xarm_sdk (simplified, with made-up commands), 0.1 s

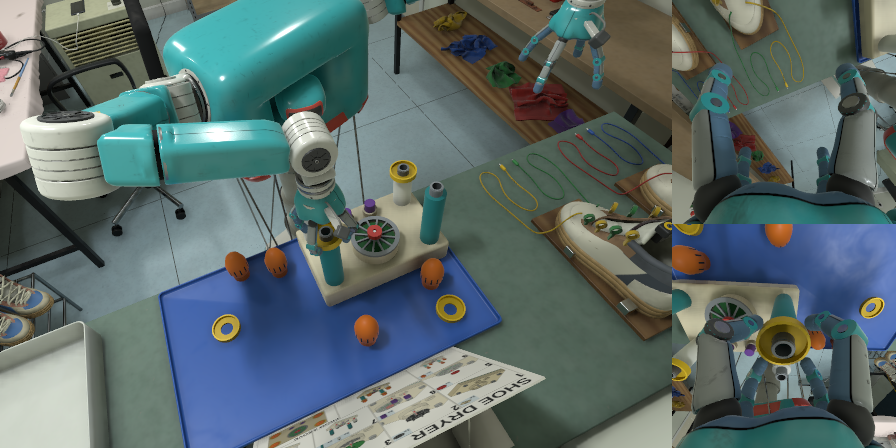R 396 -218 1029, -1 0 -100, -90 -45 1, 62, tips 0 -38 123, 38 0 123, 0 38 123, -38 0 123. L 521 298 1145, 0 0 -100, 0 -100 0, 126, tips 0 73 123, 73 0 123, 0 -73 123, -73 0 123. Base. Camera 761 -469 1631, -48 37 -80, 70 71 -9
right.set_servo_cartesian([396.0, -217.6, 1029.2, 179.7, 0.1, -63.6])
right.set_gripper_position(421)
right.move_thumb(0.0, -38.0, 122.9)
right.move_index(37.8, 0.0, 123.0)
right.move_middle(0.0, 37.9, 122.8)
right.move_ring(-37.7, 0.0, 122.7)
left.set_servo_cartesian([521.3, 297.8, 1144.7, 179.8, 0.2, 0.0])
left.set_gripper_position(850)
left.move_thumb(0.0, 72.7, 123.1)
left.move_index(72.8, 0.0, 123.1)
left.move_middle(0.0, -72.8, 123.1)
left.move_ring(-72.8, 0.0, 123.1)
base.move(0.0, 0.0, 0.0)

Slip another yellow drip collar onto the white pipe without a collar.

right.set_servo_cartesian([396.2, -217.2, 1052.1, 179.8, 0.1, -63.6])
right.set_gripper_position(444)
right.move_thumb(0.0, -39.9, 122.9)
right.move_index(39.8, 0.0, 123.0)
right.move_middle(0.0, 40.0, 122.8)
right.move_ring(-39.8, 0.0, 122.7)
left.set_servo_cartesian([521.2, 297.8, 1144.8, 179.8, 0.2, 0.0])
